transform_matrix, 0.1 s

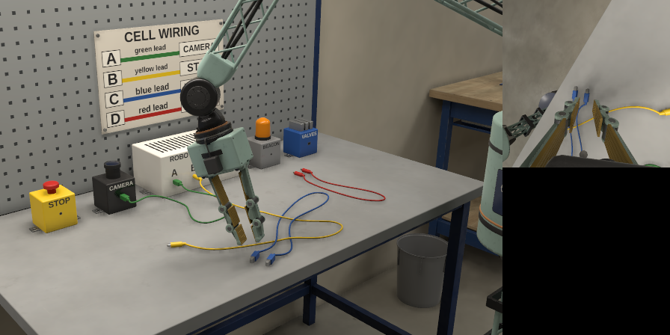R 713 -360 64, -16 31 -94, 43 -83 -34, 36. Base. Camera 1589 652 711, -62 -71 -34, -75 66 0
matrix: 0.887 0.433 -0.158 0.713 0.461 -0.833 0.305 -0.360 0.000 -0.344 -0.939 0.064; gripper: 0.036
base: 0.000 0.000 0.000

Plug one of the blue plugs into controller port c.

matrix: 0.887 0.433 -0.158 0.713 0.461 -0.833 0.305 -0.360 0.000 -0.344 -0.939 0.062
